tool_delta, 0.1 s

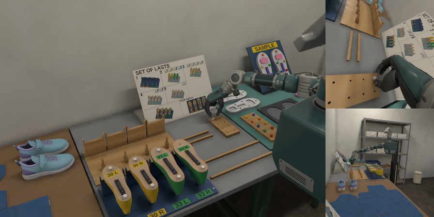R 238 830 1256, 1 100 0, -100 1 9, 20, tips 14 29 124, 24 64 126, 6 64 126, -10 40 66, -21 39 59. Base. Camera 880, -1 53 85, 100 3 0

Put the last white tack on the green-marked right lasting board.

R496499501500499500501t500500500i500501500m500501500r500500500l500500500 B500500500
